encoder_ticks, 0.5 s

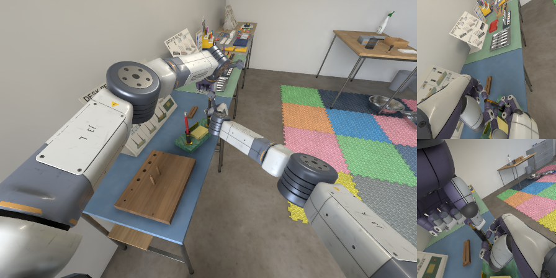R joints 70 -9 -82 41 1 -39 151, 797 150 897, 57 70 -44, 78 -63 0, 1, tips 19 35 108, 18 57 108, 6 45 63, -10 43 56, -22 42 51. L joints 99 4 -116 33 84 -67 65, 795 151 953, -3 0 -100, -86 -51 3, 0, tips 20 -35 106, 19 -57 109, 6 -43 68, -10 -40 60, -21 -40 55. Torso joints 634. Head 12 44. Camera 131 15 1350, 71 15 -69, 20 -98 0
2839,1946,1120,2510,2061,1599,3761,1,19,35,108,18,57,108,6,45,63,-10,43,56,-22,42,51,3169,2095,724,2423,3005,1291,2784,0,20,-35,106,19,-57,109,6,-43,68,-10,-40,60,-21,-40,55,634,2182,2545

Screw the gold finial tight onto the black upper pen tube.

2839,1946,1120,2510,2062,1597,3761,0,22,64,83,25,32,87,6,45,63,-10,43,56,-21,41,52,3159,2214,819,2529,3074,1446,2391,0,19,-49,98,22,-42,99,6,-43,63,-10,-41,57,-21,-41,51,634,2182,2545
